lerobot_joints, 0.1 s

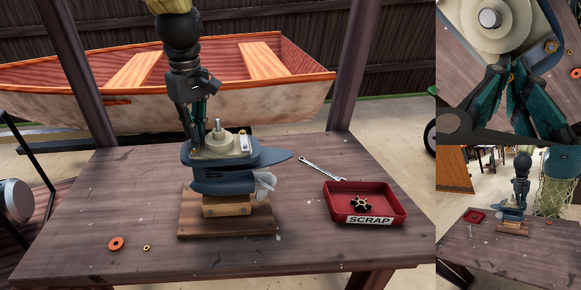R joints 137 -9 0 108 12 -30 128, 714 -156 255, 0 0 -100, -74 67 0, 8. Torso joints 704. Base. Camera 237 -330 553, 80 20 -56, 20 -98 -7
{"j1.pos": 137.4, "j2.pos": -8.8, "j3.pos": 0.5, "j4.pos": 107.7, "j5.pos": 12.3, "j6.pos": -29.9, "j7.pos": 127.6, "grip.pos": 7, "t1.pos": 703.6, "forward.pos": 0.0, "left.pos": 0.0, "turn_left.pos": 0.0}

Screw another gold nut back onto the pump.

{"j1.pos": 137.4, "j2.pos": -8.7, "j3.pos": 0.5, "j4.pos": 107.7, "j5.pos": 12.1, "j6.pos": -29.9, "j7.pos": 127.3, "grip.pos": 17, "t1.pos": 703.6, "forward.pos": 0.0, "left.pos": 0.0, "turn_left.pos": 0.0}
